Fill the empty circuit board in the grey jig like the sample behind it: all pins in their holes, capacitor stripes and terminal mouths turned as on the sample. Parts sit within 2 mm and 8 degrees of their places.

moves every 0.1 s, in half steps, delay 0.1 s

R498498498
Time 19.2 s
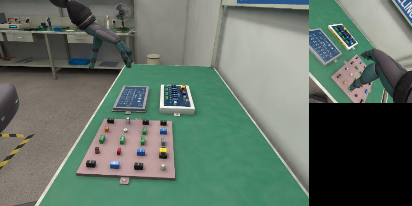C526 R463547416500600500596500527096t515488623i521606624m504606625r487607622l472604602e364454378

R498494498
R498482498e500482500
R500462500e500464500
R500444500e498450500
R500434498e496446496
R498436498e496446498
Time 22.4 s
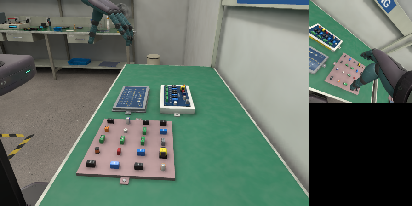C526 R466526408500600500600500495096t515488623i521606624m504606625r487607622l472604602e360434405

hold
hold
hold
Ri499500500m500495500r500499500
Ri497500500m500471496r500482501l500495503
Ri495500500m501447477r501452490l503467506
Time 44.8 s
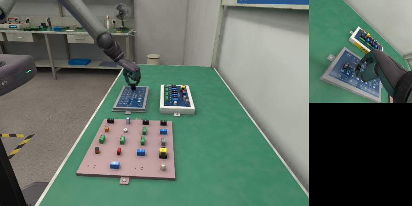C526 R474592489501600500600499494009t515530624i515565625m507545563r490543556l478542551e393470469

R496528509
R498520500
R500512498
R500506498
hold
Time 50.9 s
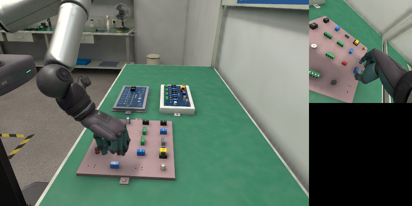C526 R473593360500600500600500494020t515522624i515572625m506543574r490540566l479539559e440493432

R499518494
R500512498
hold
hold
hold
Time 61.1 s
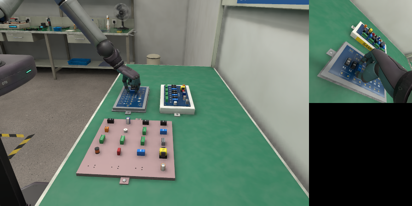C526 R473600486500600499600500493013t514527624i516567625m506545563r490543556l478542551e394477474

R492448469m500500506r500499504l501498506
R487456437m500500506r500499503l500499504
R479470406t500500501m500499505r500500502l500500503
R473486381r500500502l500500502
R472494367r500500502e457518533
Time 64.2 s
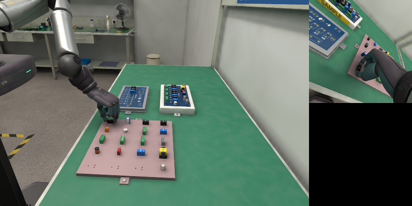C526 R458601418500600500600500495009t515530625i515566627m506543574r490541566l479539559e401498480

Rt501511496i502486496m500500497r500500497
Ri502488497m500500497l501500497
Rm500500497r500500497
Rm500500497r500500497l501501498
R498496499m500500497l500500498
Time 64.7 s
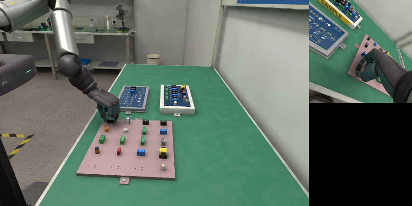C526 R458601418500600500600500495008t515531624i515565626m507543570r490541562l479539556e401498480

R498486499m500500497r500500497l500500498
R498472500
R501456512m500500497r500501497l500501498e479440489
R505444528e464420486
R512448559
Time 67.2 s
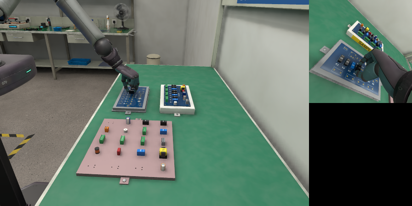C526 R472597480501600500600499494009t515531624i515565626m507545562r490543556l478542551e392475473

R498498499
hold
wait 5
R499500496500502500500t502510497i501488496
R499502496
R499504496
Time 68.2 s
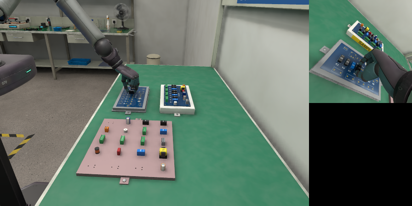C526 R473597480501600500600499493009t516530624i515564625m507545562r490543556l478542551e392475473

R497506497
R498506499
R498506499
hold
hold
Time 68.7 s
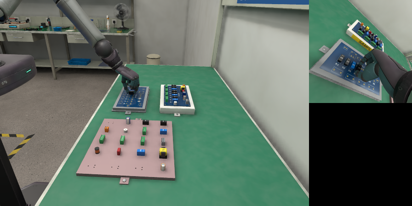C526 R473598480501600500600499493009t516530624i515564625m507545562r490543556l478542551e392476474

hold
R498506499t500515496i502486496
R498508499
Rt501516496
Ri503485496
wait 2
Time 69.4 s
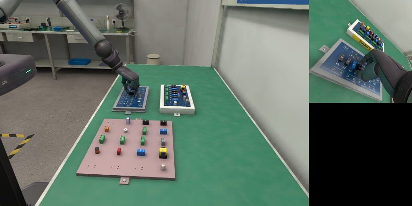C526 R473599480501600500600499493009t515531624i515565625m507545562r490543556l478542551e392477474

hold
R498506499t503522492i503478492m500500501
R498510499t503524491i503476490
R498512499t503525491i503475490
R497514497
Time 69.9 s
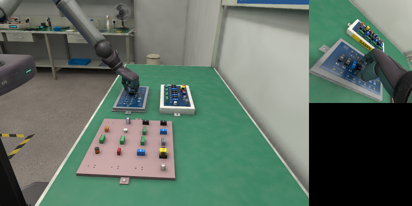C526 R473599480501600500600499493008t515531624i516564625m507545563r490543556l478542551e392477475

hold
hold
hold
R497504497t502519494i503481494
R497500497t501506498i501493498
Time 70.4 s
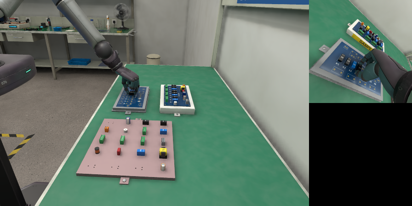C526 R473600480501600500600499493008t515531624i515564625m507545563r490543556l478542551e392478475

R497498497t500499500i500501500
R498496499t500497500i500503500
R498486499t500495500i500504500
R499474496t500492500i500507500m500499505r500500503l500499504
R503456485i500505500m500500506r500499504l500499503
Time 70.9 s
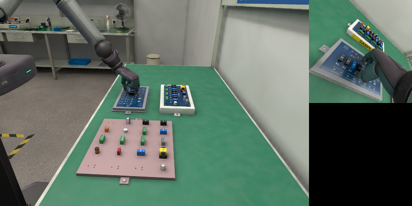C526 R473599480500600500600500493015t515526624i515568625m507545563r490543556l478542551e392477474

R507448469t500497500i500502500m500500506r500498507l501498505
R516456440m500500505r500499504l500500503
R526472411m500499505r500501503l500501503
R532486387m499500502r500500502l500500502
R537492374m499500502r500500502e526514498
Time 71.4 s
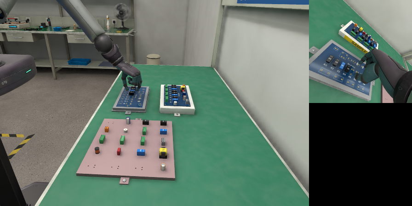C526 R476591470501600500600499493021t515522624i515572625m507544573r490542563l478541557e394469468

R538496367m500500501e534522498
R539498365r500499501l501500501e545524491
R541498365r500499501e554528487
R541498365500498500500
R540498367r500500501l500499501
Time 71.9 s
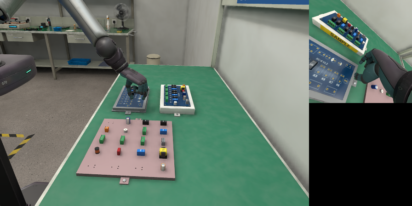C526 R485591442500600500600500493021t515522624i515572625m507544574r490540565l479540559e403474466

R538500369
R535500380
R530504394
R522514419
R515524443
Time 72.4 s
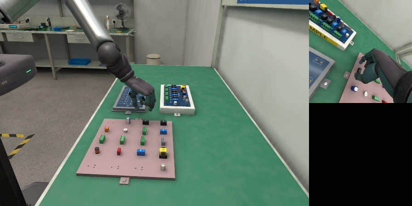C526 R492592419500600500600500494021t515522624i515572625m507544574r490540566l478539559e416479460

R509528467
R502524483
R501518494
hold
hold
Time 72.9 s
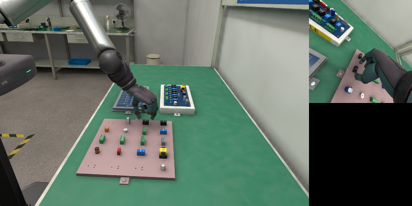C526 R493596415500600500600500494021t515522624i515572625m507544574r490540566l478539559e420484459

R498502499
hold
hold
hold
R498512499t500505500i500495500
R496524501
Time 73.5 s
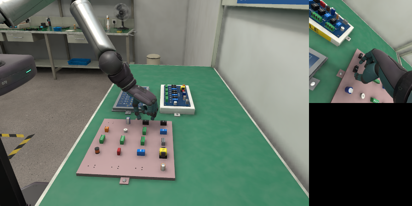C526 R493597415500600500600500494021t515522624i515572625m507544574r490540566l478539559e420485460

R496526501i500495500
R498518500t500504500i500495500
Ri500495500
Rt500504500i500495500
Rt500502499i500498499
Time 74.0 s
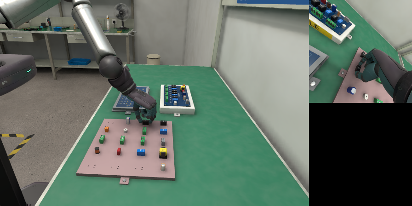C526 R493601416500600500600500494011t515528624i515564626m507544574r490540566l478539559e421489461

Rt500506498i501494498m500500499r500500498l501500499
Rt501510497i502490497m500500497r500500497l501500497
R498500499t501511497i502490497
Rm500500497r500500497l501500497
Ri501490497m500500497r500500497
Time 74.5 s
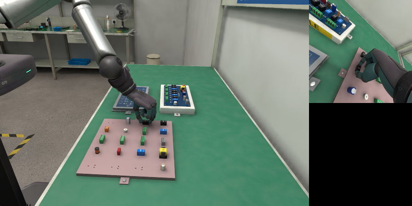C526 R493601416500600500600500494009t515529624i516563625m507544571r490540563l479539557e421489461

R498498499m500500497l501501498
R498488499m500500497r500500497l500500498
R498474500
R494454510m500500497r500501497l500500498
R490442525
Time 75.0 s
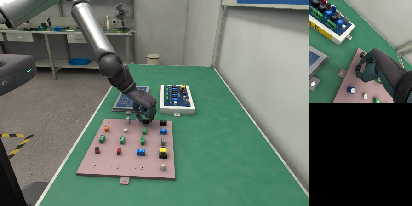C526 R493599416500600500600500494009t515529624i515563625m507544567r490540559l479539554e421488461

R480446554m500500497r500501498l500501498
R468458582e439440513
R460474606
R455486620500502500500m500501499r499501499l500501499
R450494627
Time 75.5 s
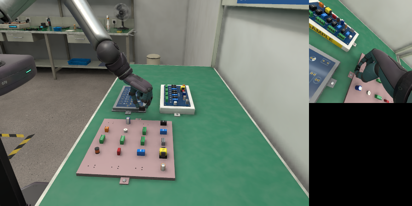C526 R488590429500600500600500494009t515529624i515563625m507544564r490541557l479540551e411477462

R451498631
R451498631
R451498629
R452498627
R454500618500502500500
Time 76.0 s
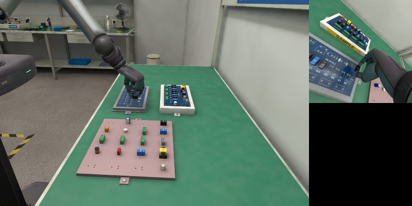C526 R478590458500600500600500493010t515529624i515563625m507545563r490542556l478541551e395470468

R460510600
R470520579
R479528550
R488532526
R494526508
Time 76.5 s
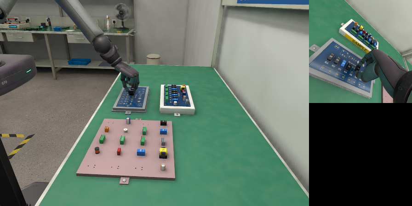C526 R473594473500600499600500492010t515529624i515563625m507545563r490542556l478541551e392471470

R498520500
R500512500501500498500
hold
R498502499
hold
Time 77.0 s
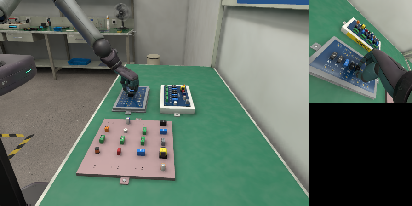C526 R473597474501600500600499492010t515529624i515563625m507545563r490542556l478541551e391475474

hold
hold
hold
hold
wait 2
R498490499500498500500
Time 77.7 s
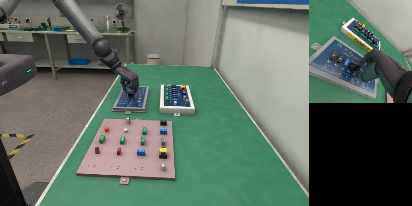C526 R473597473501600500600499492010t515529624i515563625m507545563r490542556l478541551e390476474

R498482499498496500500
R498486499498494499500
R500496498r500501500l500501500
R500502498498496499500i501493498
R500502498
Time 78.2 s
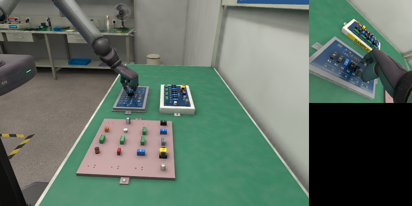C526 R472596474501600498600499495005t515532623i516559624m507545563r490543556l478542551e390475474

Rt501508498
hold
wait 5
R499498496
hold
hold
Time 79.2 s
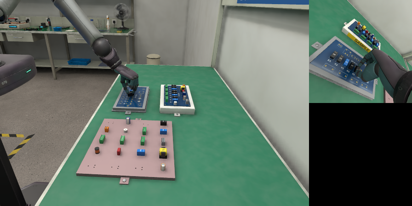C526 R473596473501600498600499495005t515532623i516558624m507545563r490543556l478542551e390475474

Rt500505499i500497499
Rt499500500i500501500
Rt500498500i500502500
Rt500496500i500504500
Rt500491500i500509501m500500502r500499502l500499501
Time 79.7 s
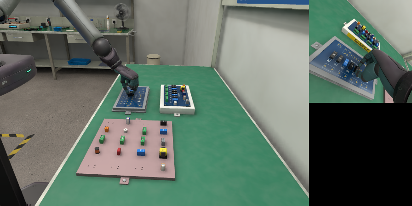C526 R473596473501600498600498495007t515531623i516560624m507545563r490543556l478542551e390475474

Rt499490500i499510501m500501504r500499504l501498505
Rt500494501i499508501m500500506r500499503l500499503
Rm499500506r500499506l501499505
Rm499499505r500499505l501499504
Ri500501500r500499505
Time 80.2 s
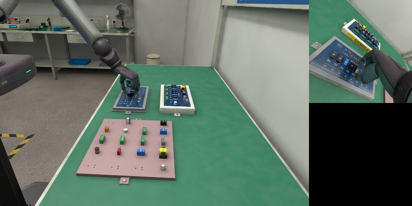C526 R473596473501600498600498495022t515521624i515571625m506545570r490541562l478540556e390475474

R498490499m500500502r500500502l500500502
R498478499m500500502r500500501
R498472499502500501500r500500501l500500501
R496480499502502501500
R494492499503502503500m500499501
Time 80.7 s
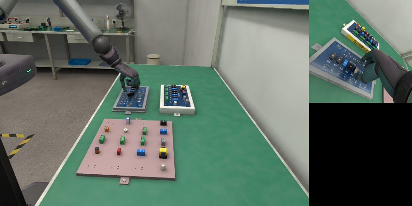C526 R473593473501600499600499495022t515521625i515572625m506544573r490540566l478539559e390472472

R496502499
R496506499
Rm500500501
R498502499502500500500
hold
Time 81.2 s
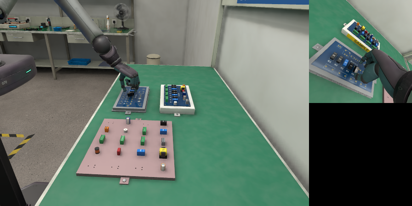C526 R472593474500600500600500494021t515521625i515572625m506543574r490540566l478539559e392471470

hold
R498498499
hold
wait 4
R488506495502498489500t500503499i500499500e436554561
R482510492503496479500t500508498i500494499m500500498r500500498l501500499e375612606
